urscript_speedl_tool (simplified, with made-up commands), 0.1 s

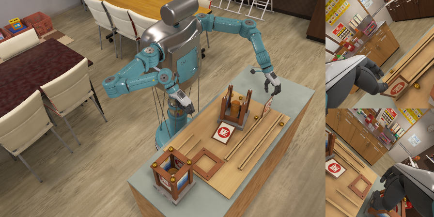R 25 945 861, 0 100 0, 73 0 -69, 18, tips 17 24 106, 17 70 108, 6 44 75. L 554 1085 1101, -1 100 0, -67 -1 74, 22, tips 15 -28 124, 21 -65 125, 4 -65 126. Base. Camera 2101, -7 73 68, 100 10 0

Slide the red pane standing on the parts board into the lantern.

right: speedl(in_tool([0.000, 0.000, 0.000, 0.00, 0.00, 0.00]), a=5)
right: rq_move(207)
right: set_thumb([0.000, 0.000, 0.000])
right: set_index([0.000, 0.000, 0.000])
right: set_middle([0.000, 0.000, 0.000])
left: speedl(in_tool([-0.018, -0.010, 0.135, -0.01, -0.04, -0.18]), a=5)
left: rq_move(196)
left: set_thumb([0.000, 0.000, 0.000])
left: set_index([0.000, 0.000, 0.000])
left: set_middle([0.000, 0.000, 0.000])
set_base([0.000, 0.000, 0.00])
